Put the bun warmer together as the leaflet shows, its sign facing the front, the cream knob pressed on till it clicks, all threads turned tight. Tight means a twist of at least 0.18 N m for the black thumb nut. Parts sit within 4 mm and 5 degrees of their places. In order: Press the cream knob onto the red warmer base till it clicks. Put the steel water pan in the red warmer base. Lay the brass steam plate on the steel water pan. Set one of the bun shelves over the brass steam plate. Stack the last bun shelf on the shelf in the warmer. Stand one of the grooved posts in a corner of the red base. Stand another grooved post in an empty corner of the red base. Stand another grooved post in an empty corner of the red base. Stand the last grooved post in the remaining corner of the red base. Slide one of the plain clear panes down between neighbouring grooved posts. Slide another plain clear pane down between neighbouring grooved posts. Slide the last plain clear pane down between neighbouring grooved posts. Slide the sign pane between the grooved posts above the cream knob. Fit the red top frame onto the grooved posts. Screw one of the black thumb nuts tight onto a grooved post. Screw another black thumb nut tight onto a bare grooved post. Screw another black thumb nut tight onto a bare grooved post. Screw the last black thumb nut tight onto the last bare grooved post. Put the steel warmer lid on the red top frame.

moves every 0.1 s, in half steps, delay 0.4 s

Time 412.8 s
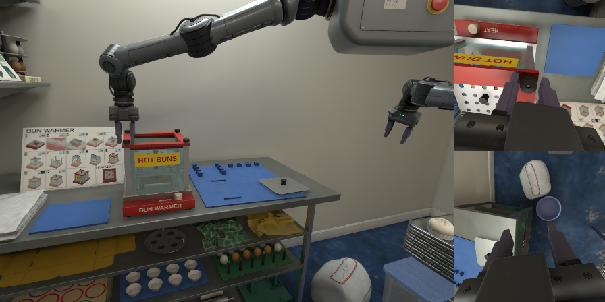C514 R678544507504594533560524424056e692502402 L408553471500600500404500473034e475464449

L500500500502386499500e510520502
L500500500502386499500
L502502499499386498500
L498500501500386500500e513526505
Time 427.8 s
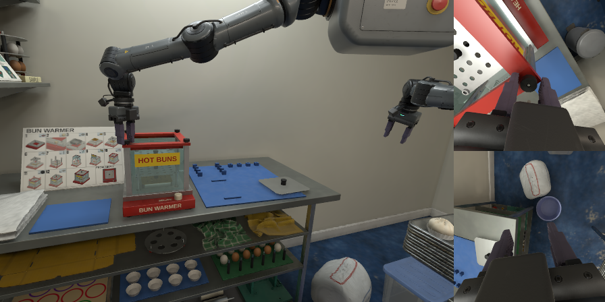C514 R678544507504594533560524424056e692502402 L408553471500600500465500406035e477468449

L500500500500386500500
L502502499499386498500e520534510
L498500501499386498500
L499500503500386500500
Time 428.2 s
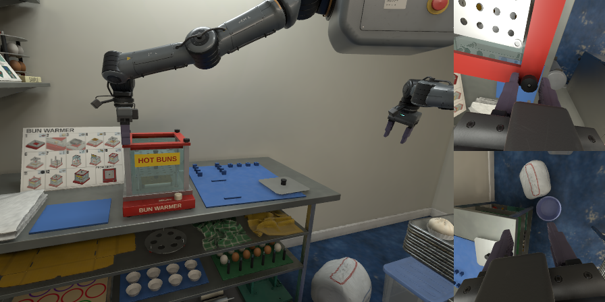C514 R678544507504594533560524424056e692502402 L408553470500600501549501413035e480472449

L500500500500386500500
L502500499500386500500
L500500500500386500500
L500502500500386500500
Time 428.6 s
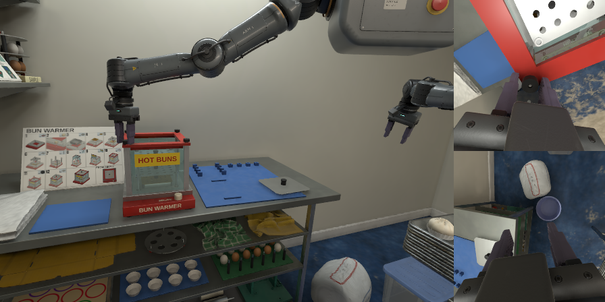C514 R678544507504594533560524424056e692502402 L408553471500600500598500482035e484479452

L500500500500388500500
L500500500500388500500
L498500501500386500500
L500500500500386500500
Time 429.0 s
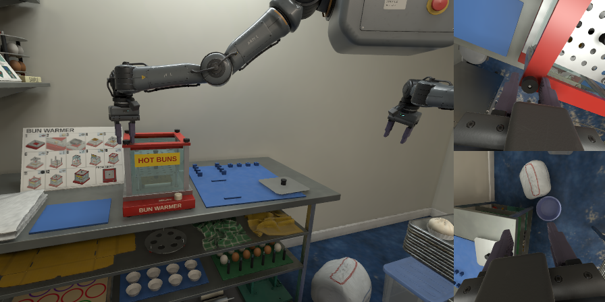C514 R678544507504594533560524424056e692502402 L408553471500600501576500565035e490487456

L500500500500386500500
L500502500500386500500
L499500498499388498500
L500500500499388498500
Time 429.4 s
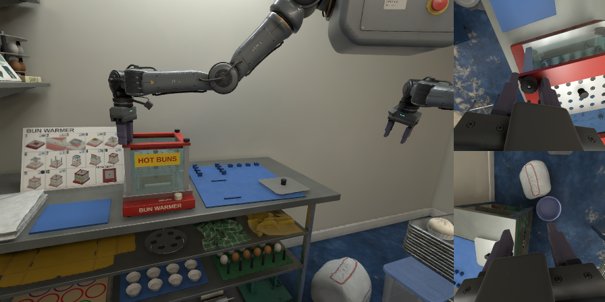C514 R678544507504594533560524424056e692502402 L408553471500600501499499600035e495493460

L498500501498386501500
L500500500498386501500
L500498500500386500500
L500498500500394500484
